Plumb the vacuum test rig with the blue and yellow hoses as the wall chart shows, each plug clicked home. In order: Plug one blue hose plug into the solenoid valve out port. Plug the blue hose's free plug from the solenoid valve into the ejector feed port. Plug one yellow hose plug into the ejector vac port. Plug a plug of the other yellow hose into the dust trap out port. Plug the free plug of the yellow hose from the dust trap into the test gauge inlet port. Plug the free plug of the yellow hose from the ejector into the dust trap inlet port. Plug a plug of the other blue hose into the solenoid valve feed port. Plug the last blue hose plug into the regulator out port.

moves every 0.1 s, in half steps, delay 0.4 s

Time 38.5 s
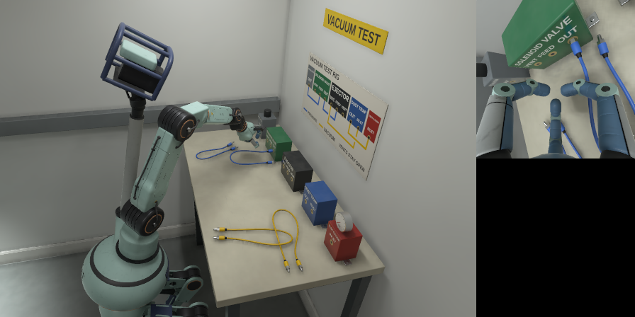C534 R527708602549574546447567448019t500482633i515509632m485509632e451636504

R488494489500494500500
R480488481500488500500
R488494489502488500500
R501508502500492502500
R506510508
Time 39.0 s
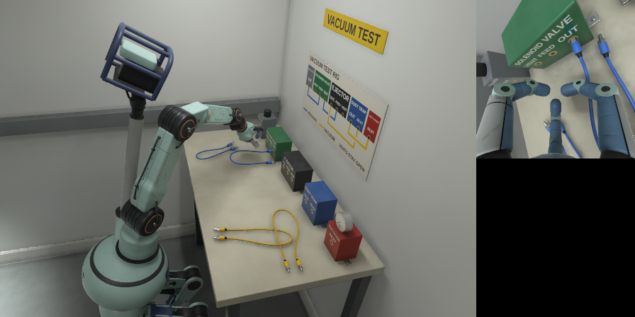C534 R527708602548574547447567448019t500482633i515509632m485509632e450635503

R503504505500498500500
hold
hold
hold
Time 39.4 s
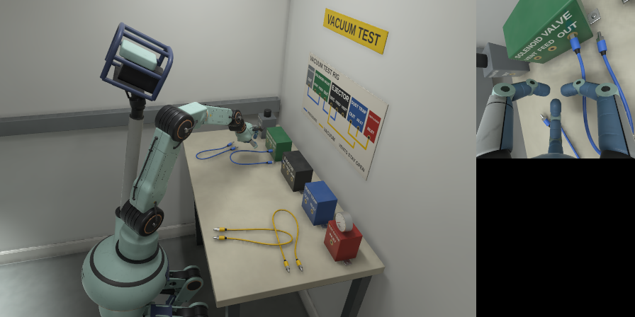C534 R525708601544574550451567444019t500482633i515509632m485509632e450635502

R504492499500510500500
R508486500500520500500
R513496505500518500500
R518508511500512500500
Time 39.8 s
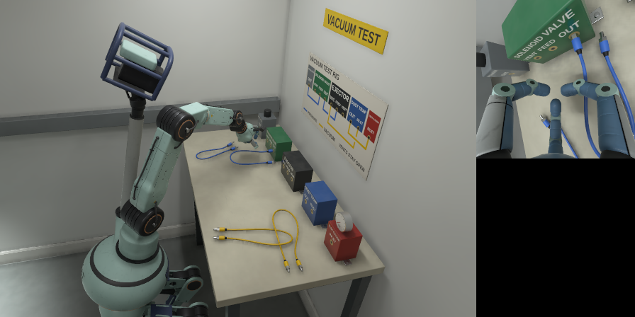C534 R525708601544574550451567444019t500482633i515509632m485509632e450635502

R514508510
R507504506500502498500
R501502502500502498500
hold
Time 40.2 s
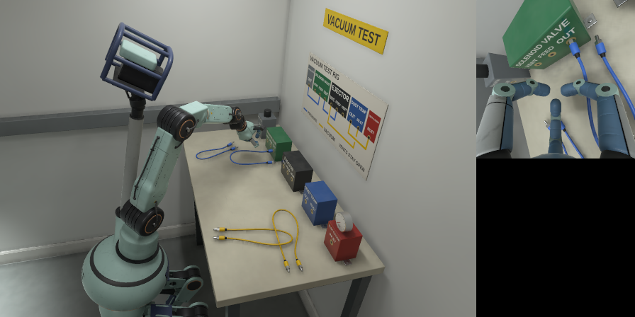C534 R528708602549574545445567450020t500482633i515509632m485509632e451636505

R500500500
hold
hold
R488492491500492500500
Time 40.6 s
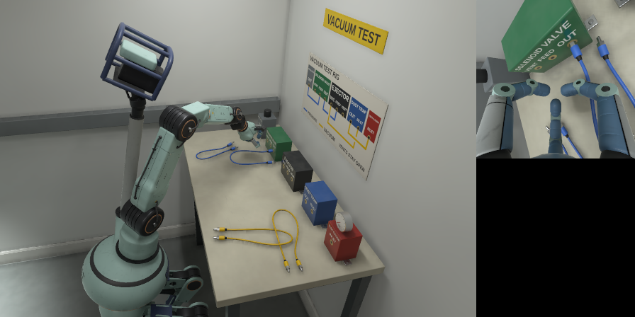C534 R529708603551574544445567451020t500482633i515509632m485509632e452636506

R476488482500484500500
R482494488500486500500
R498506501500490502500
R502512507500494502500
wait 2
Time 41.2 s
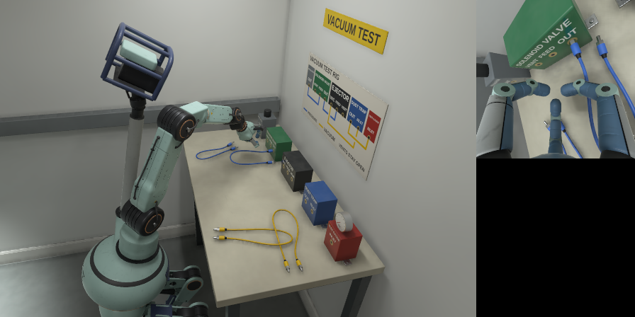C534 R526706601548574548448567447020t500482633i515509632m485509632e450634502

hold
R500502502
hold
R500500500
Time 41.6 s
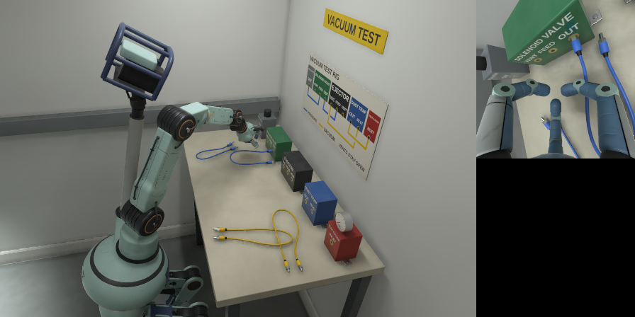C534 R526708602545574549450567445020t500482633i515509632m485509632e451635503

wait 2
R502492499500508500500
R507486498500516500500
R511496505500514500500
R516508510500510500500
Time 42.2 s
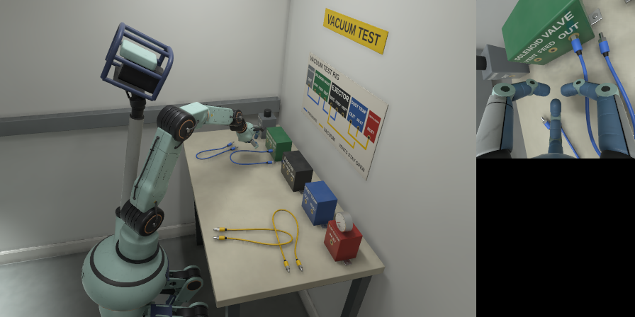C534 R526708602545574549450567445020t500482633i515509632m485509632e451635503

R512510509
R507506506
hold
R502500500500502500500
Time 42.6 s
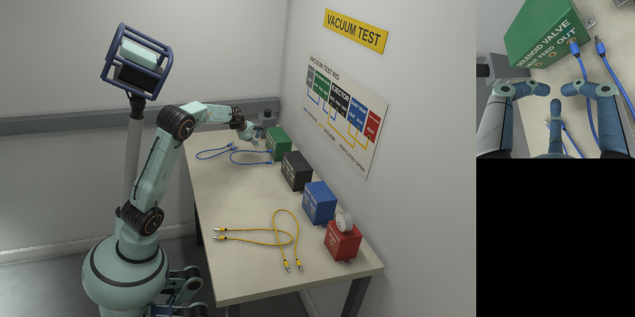C534 R528707602550574545445567450020t500482633i515509632m485509632e451636505

hold
hold
R486494490500490500500
R474488481500484500500
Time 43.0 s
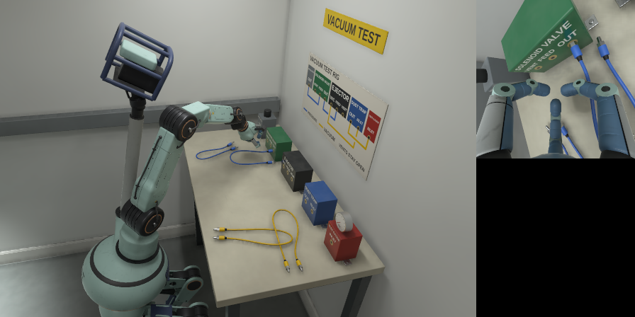C534 R529708603550574544444567451020t500482633i515509632m485509632e452637506

R482494488500486500500
R496508501500490500500
R502512507
R501506502500498500500
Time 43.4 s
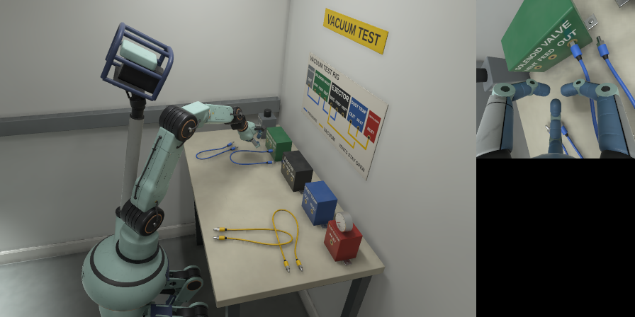C534 R527707602548574546446567448020t500482633i515509632m485509632e450635503

hold
hold
hold
R502492500500508500500
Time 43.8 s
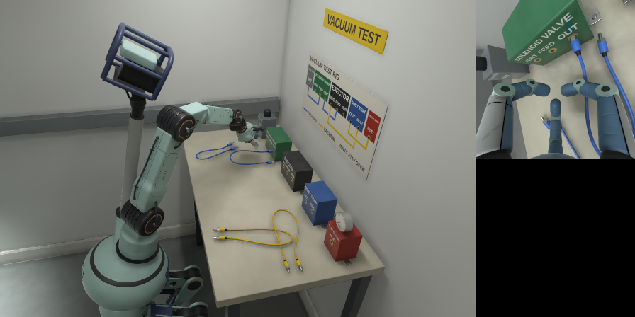C534 R526708602546574549450567445020t500482633i515509632m485509632e451635503

R506486501500516500500
R511496507500514500500
R514508510500510500500
R512510509500506500500
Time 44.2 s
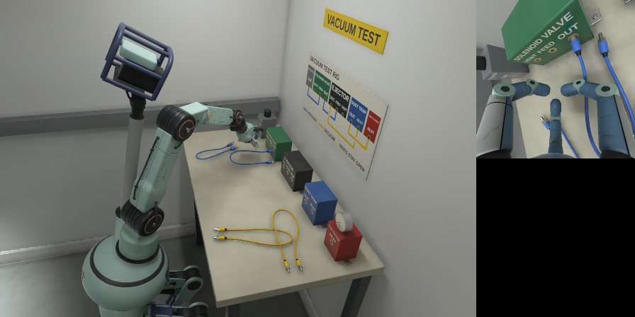C534 R526708601546574548449567446020t500482633i515509632m485509632e450635503

R507504506
hold
R500500500
hold
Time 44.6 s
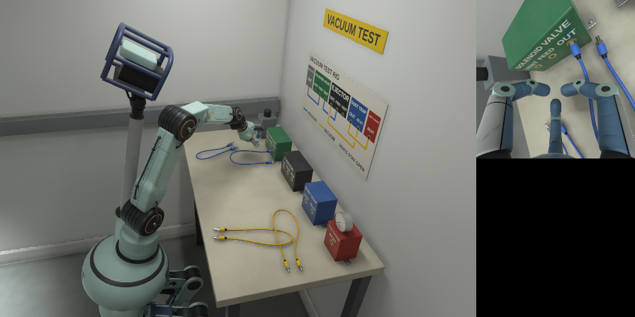C534 R529708603550574544444567451020t500482633i515509632m485509632e452636506

hold
R488494491500492500500
R478490482500486500500
R484494488500488500500
R500506502500492500500
R504512507
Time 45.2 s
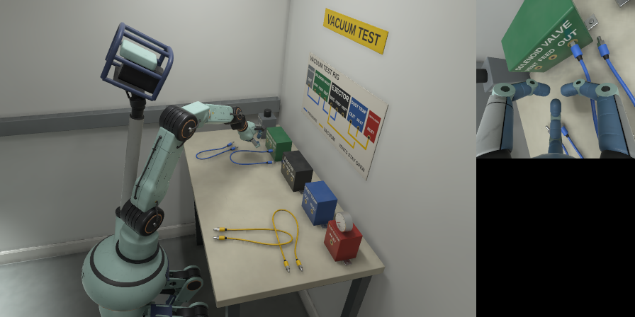C534 R528708603549574545446567449020t500482633i515509632m485509632e451636505

R501506504500498500500
hold
R500500500
hold
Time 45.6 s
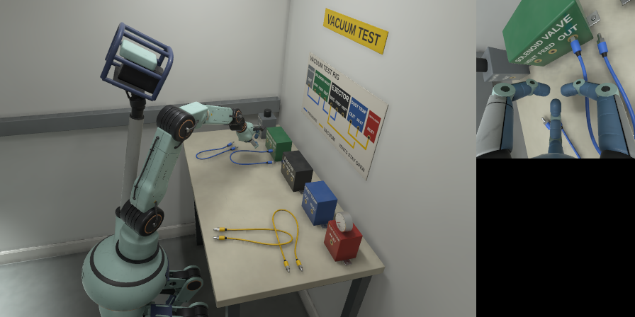C534 R527708602546574549449567446020t500482633i515509632m485509632e451635503

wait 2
R498498481500504500500
R502496457500512500500
R521502431500526500500
R540516417500538500500
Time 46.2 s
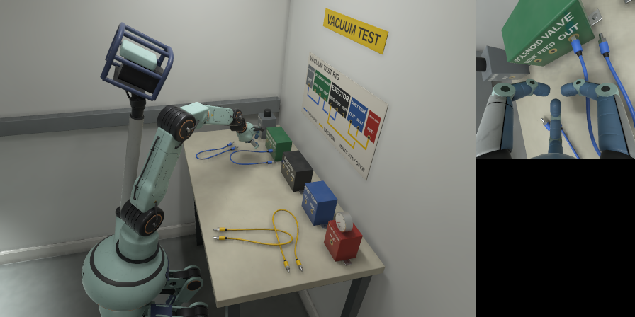C534 R526708602546574549449567446020t500482633i515509632m485509632e451635503

R543544432500538500500
R535566457498534500500
R523558483498524500500
R511538496500512500500
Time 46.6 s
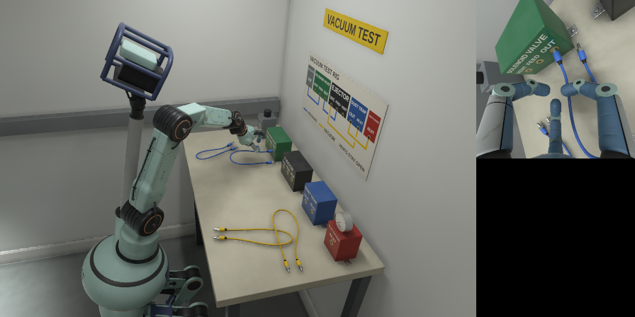C534 R531709588554574540441567456020t500482633i515509632m485509632e448633498

R502518500500504500500
R500510500
hold
hold
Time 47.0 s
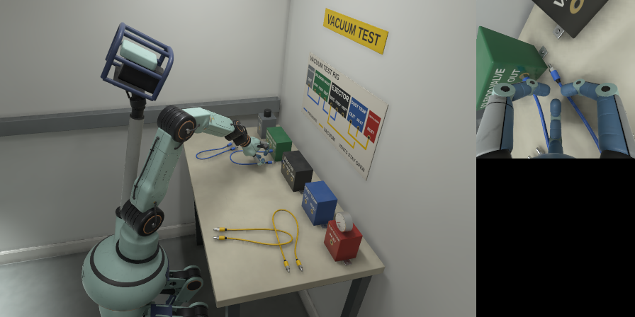C534 R537721582560574530433567467020t500482633i515509632m485509632e452635502

hold
R513506507
R526514512500498500500
R530518513500496500500
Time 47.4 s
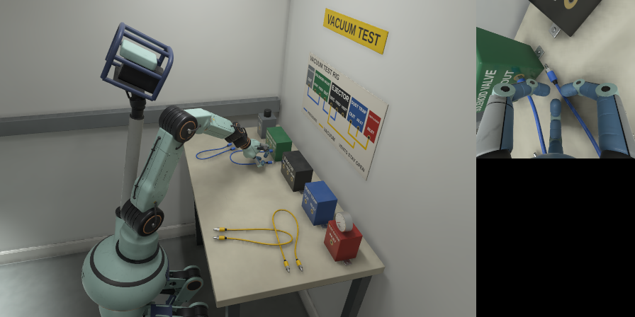C534 R537722582560574530433567467020t500482633i515509632m485509632e452636502

R528514511
R519516509500498500500
R509520504
R504520501
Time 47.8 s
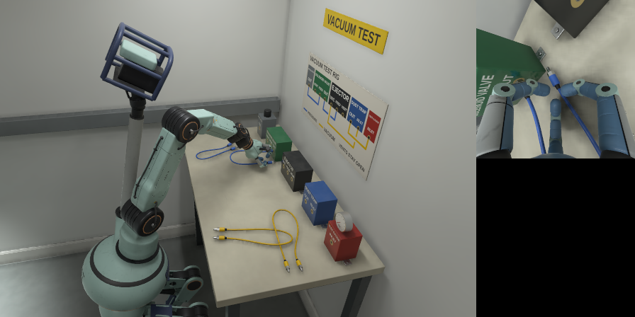C534 R541725584560574530434567466020t500482633i515509632m485509632e455638505

R500514500
R502512500
Rt500506500i496500501m504500501
hold
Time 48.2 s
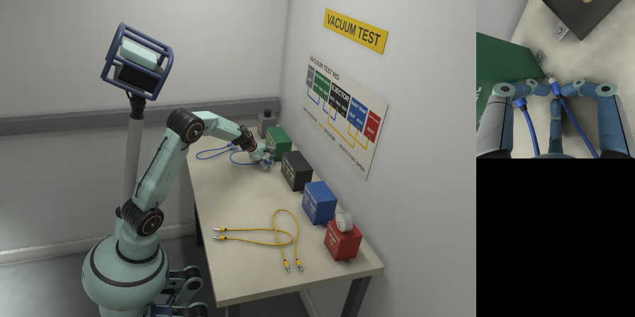C534 R543728586559574531434567466019t500482633i515507632m485507632e458640508

Rt500506500
R502510500t500500499i495500501m504500501
Rt500502498i497500498m503500498
Rt500504497i494499496m505499497
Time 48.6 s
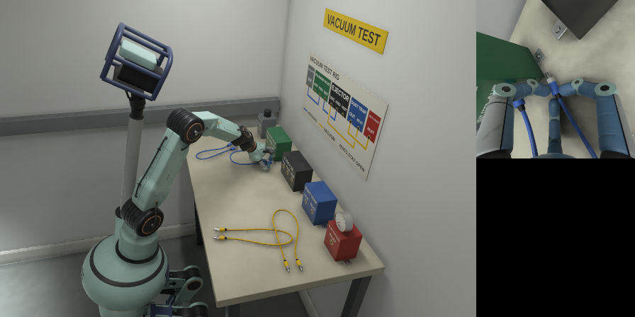C534 R543728586559574531434567466013t500485633i514505632m487505632e458640508

R503506503t500505498i493499496m506500497
R503496503t500505498i492499496m506499497
R494492499i492498495m507498496
R475494494t500504498i491497494
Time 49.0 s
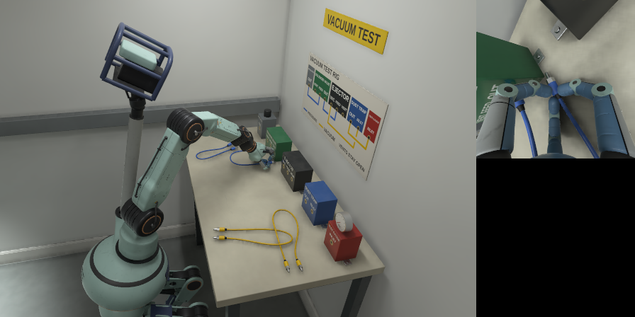C534 R543728585559574531434567466011t500486632i513505633m488504632e458640508

R469488493t500504498i490496493m508497495
R484478496t500504498i491496494m508497495
R498468500t500504499i491496495m509497495
R500468500t500504499i491496494m509497494
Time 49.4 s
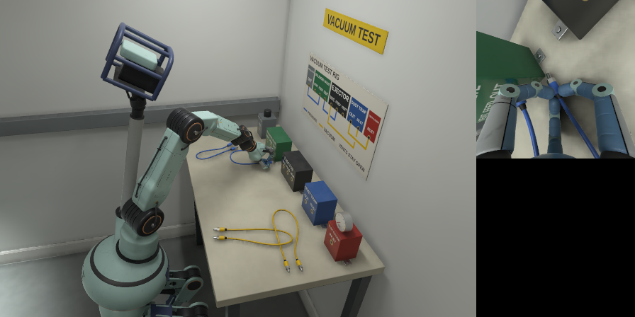C534 R540727585559574531434567466006t500490630i511506632m489504631e456639506

R500474500i490495494m510497494
R500488500i490495493m510496493
Rt500503499
Ri489495493m511496493
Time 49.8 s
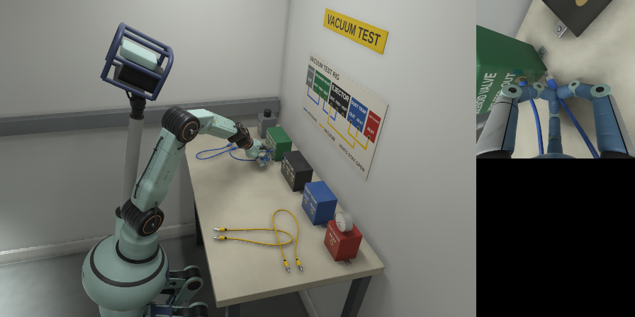C534 R539721585559574531434567466003t500493629i510505632m490504632e454637504

hold
R500498500
R500486498
R499472494500502498500t500504498i489495492
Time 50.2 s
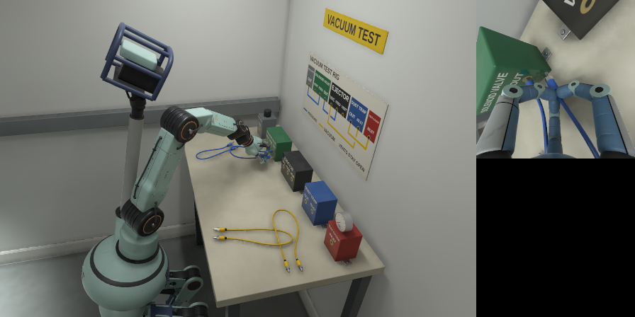C534 R539720585559574531434567466003t500493629i510505632m490503632e453636503

R500464467499504494500
R499464434496506491500
R501476412495508488500
R501490402495510485500t500505498i488494491m512495491
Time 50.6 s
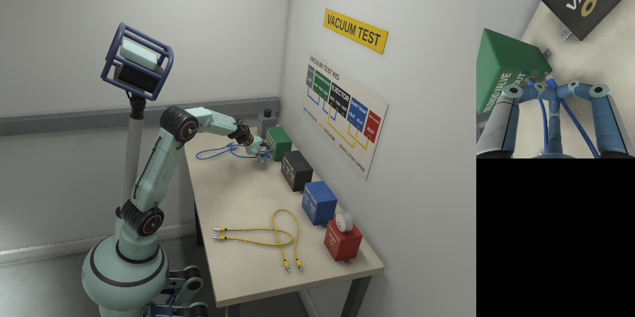C534 R539717584560574531434567466003t500493630i510504633m490503633e452636502

R503500402495510485500t500506497i487493490m514494490
R507506403495510486500t500506496i486493488m515494488
R518520418495508488500t500507496i485492488
R529532437494506490500
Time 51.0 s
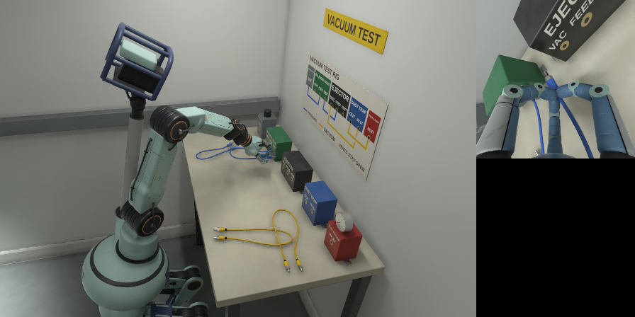C534 R539711566568569525439572468002t500494630i510505633m490503633e445631492

R529530466
R519520490
R510510500
R505506503500502498500
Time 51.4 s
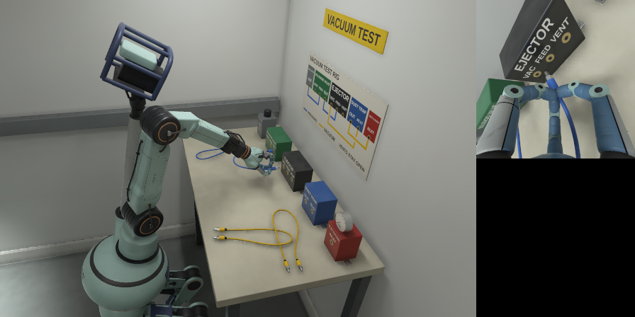C534 R544715548575563519444577469002t500495629i510505633m490504633e442629487

hold
hold
hold
R510498502500492502500
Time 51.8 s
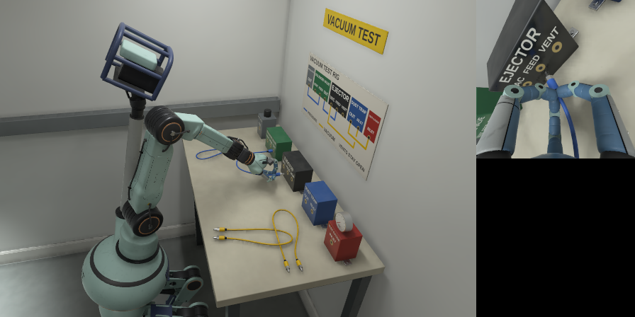C534 R547718547576562518444577469002t500495630i510505633m490504633e444630489

R519496505500486502500
R519496505
R514498503
R512500503
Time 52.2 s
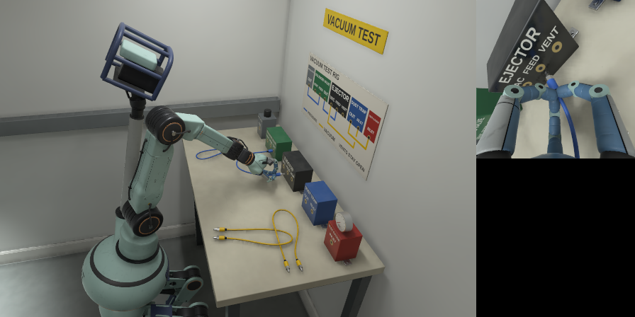C534 R547718547576562519445577468002t500495630i510505633m490504633e444630489

R516500504
R519498505
R526498504
R526500504
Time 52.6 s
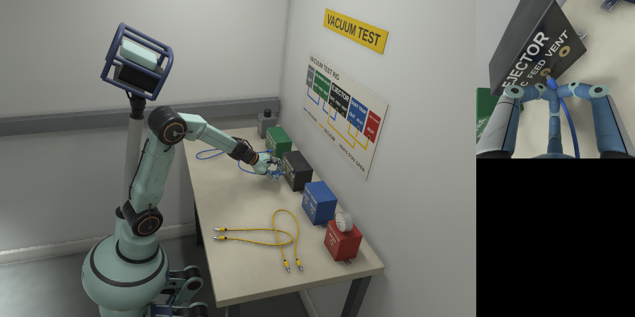C534 R551718548575563522446577466002t500495629i510505633m490504633e446631490

R527500507
hold
hold
hold
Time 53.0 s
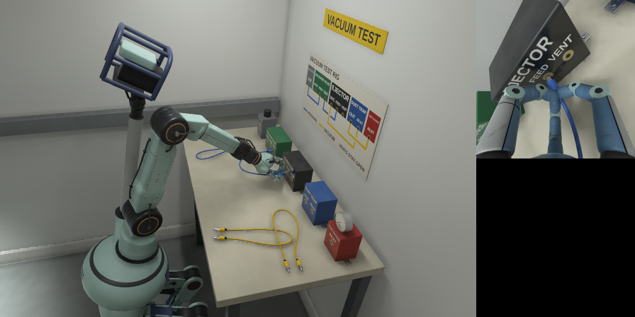C534 R553717549575563522446577466002t500496629i509507633m490505633e448632491

R508502502
R500502500
R496502499
R494502499
R494502499t500504498i487492490m514493490
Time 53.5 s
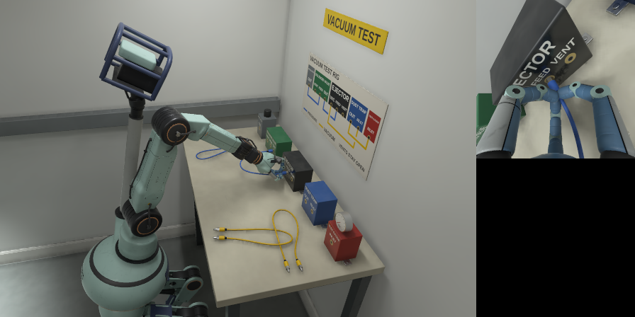C534 R554717549575563522446577466002t500497628i509507633m489506633e448632492

Rt500503498i488493491m513494491
Rt500505498i487493490m514494490
Rt500506497i486492489m516494488
Rt500506496i485492488m516494487
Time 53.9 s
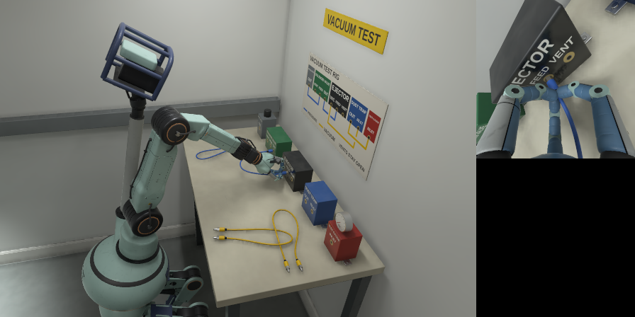C534 R553718549575563522446577466002t500495630i509505633m490504634e448631491

Rt500502498i490495491m511496490
R500500500t500494501i499500496m502502496
Rt500488503i506504499m496505498
Rt500487503i507505499m494507499
Rt500492502i508506501m494507500
Ri504503501m496504501
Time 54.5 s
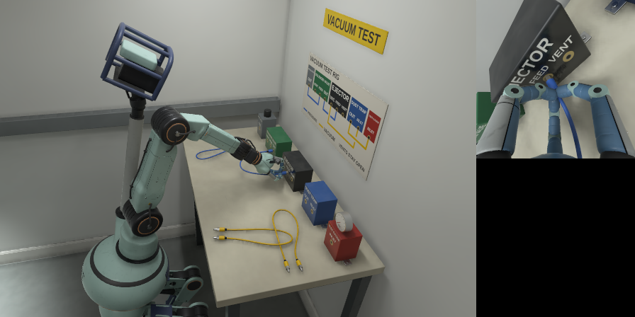C534 R553718549575563522446577466002t500494630i509504633m490503633e448631491

Rm499501500
Ri499500500
R498496500
R494490499m500499500
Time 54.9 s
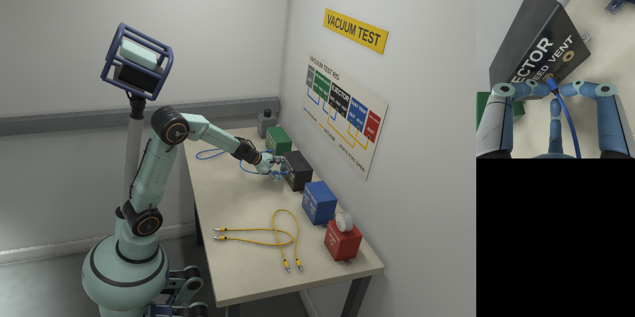C534 R553718548575563522446577466021t500482633i516509632m484510632e448631491

R491480494
R490472483500502502500
R491470451500514502500
R493470418501530502500
R498480397501544504500
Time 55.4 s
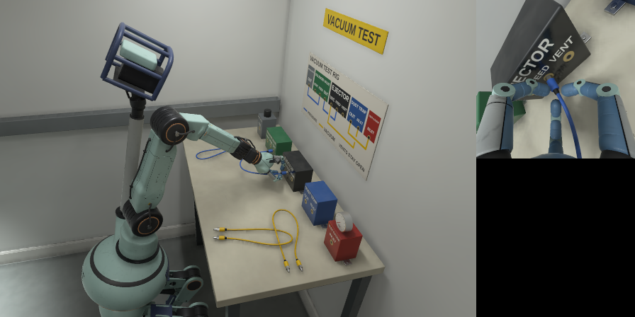C534 R552716548575563522446577466021t500482633i516509633m484510632e446631490

R505488386501556504500
R508496383503566505500
R508498383505572505500
R508498391505574503500
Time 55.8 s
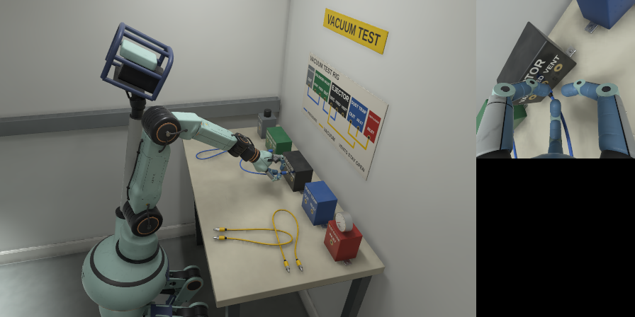C534 R551710535576564511440576475021t500482633i515509633m484509632e439628485

R510500398503574503500
R510500399503574503500
R510500398504574501500
R511500396504574501500
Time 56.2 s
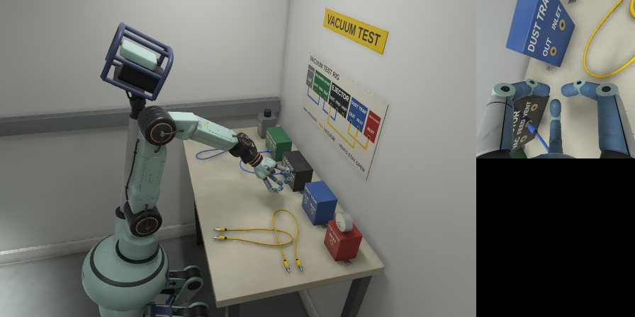C534 R552709508571567477433574510021t500482633i515509633m484509632e440629486

R513500394506574499500
R514502388504576499500
R513506386504572499500
R512518383505566497500
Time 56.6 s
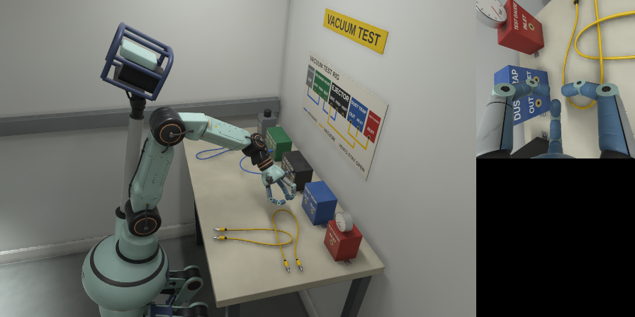C534 R553709485548570447448571547021t500482633i515509633m484509632e450632489

R510528383503562497500
R507544409500548498500
R504554441500532498500
R501542471499516498500
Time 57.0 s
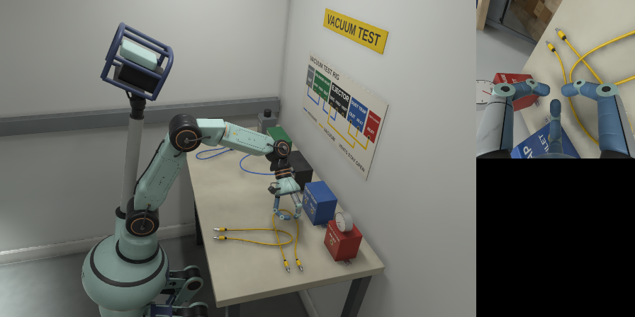C534 R555710460515573434481568571021t500482633i515509633m484509632e466640488

R501524488498506500500
R500512498500502500500
R500506500
hold
